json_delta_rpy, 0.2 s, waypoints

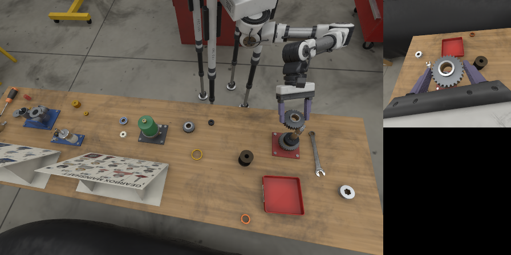R 732 -76 1056, 73 -19 -65, -25 -97 -1, 75. Base. Camera 943 -468 1715, -43 5 -90, 32 94 -10

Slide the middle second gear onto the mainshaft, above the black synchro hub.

{"arm": {"position": {"x": 18.3, "y": 38.2, "z": -7.4}, "rotation": {"roll": 0.0, "pitch": -0.5, "yaw": 1.7}, "grip": 0.59}, "base": {"forward": 0.8, "left": 0.6, "turn_left": 0.0}}
